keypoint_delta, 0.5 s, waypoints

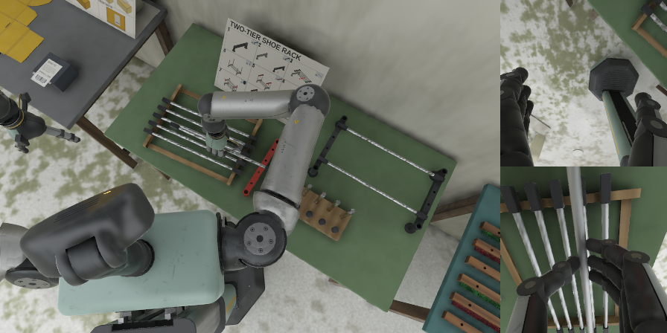R -120 1141 419, 0 100 1, -44 1 -90, 6, tips 0 -13 144, 23 11 146, 0 11 146, -23 11 146. L -612 909 356, 0 100 -1, 100 0 8, 126, tips 0 76 145, 23 -74 147, 0 -74 147, -23 -74 147. Base. Camera 1260, -1 96 29, 100 1 0

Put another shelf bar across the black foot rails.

R625485511496500493503500504t500517492i500490496m500491496r500490496 L500500499500500502500500502 B500501500
